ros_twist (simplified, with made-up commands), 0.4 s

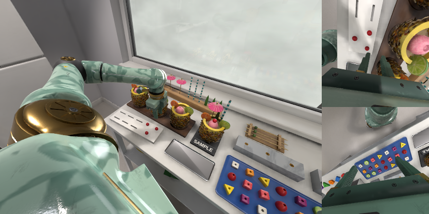R 375 -165 251, 0 1 -100, 0 100 1, 110. L 373 424 111, 4 0 -100, 94 33 4, 31. Base. Head 52 42. Camera 108 66 568, 46 58 -68, 78 -62 0

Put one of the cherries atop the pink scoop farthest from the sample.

right_twist: {linear: {x: 0.000, y: 0.000, z: 0.000}, angular: {x: 0.00, y: 0.00, z: 0.00}}
right_gripper: {position: 0.110}
left_twist: {linear: {x: -0.098, y: 0.079, z: -0.102}, angular: {x: 0.01, y: -0.02, z: 0.05}}
left_gripper: {position: 0.031}
cmd_vel: {linear: {x: 0.000, y: 0.000}, angular: {z: 0.000}}
head: {pan: 0.00, tilt: 0.00}
